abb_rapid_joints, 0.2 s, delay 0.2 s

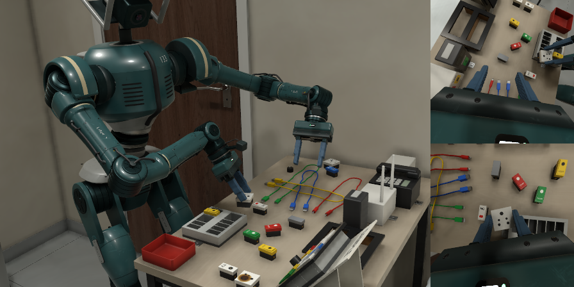R joints 53 2 -89 103 -155 87 69, 364 128 94, 45 23 -86, 47 -88 0, 43. L joints 33 62 -34 97 -83 71 -52, 476 287 170, 20 -57 -79, -94 -34 0, 60. Torso joints 419. Base. Camera 1262 -824 691, -69 65 -32, 70 71 -6
T_ROB_R: MoveAbsJ [52.6,1.9,-88.9,102.8,-155.2,86.9,69.0], vmax, fine, tool0;
T_ROB_R: g_MoveTo 43.0;
T_ROB_L: MoveAbsJ [33.3,62.2,-33.5,96.9,-83.4,71.3,-52.4], vmax, fine, tool0;
T_ROB_L: g_MoveTo 60.1;
Set_torso [419.1];
Set_base [0.0,0.0,0.0];

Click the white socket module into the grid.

T_ROB_R: MoveAbsJ [56.7,4.6,-94.3,107.2,-153.8,92.9,88.1], vmax, fine, tool0;
T_ROB_R: g_MoveTo 33.6;
T_ROB_L: MoveAbsJ [33.2,62.2,-33.6,96.8,-83.4,71.2,-52.5], vmax, fine, tool0;
Set_torso [419.9];
Set_base [-0.1,0.0,0.0];
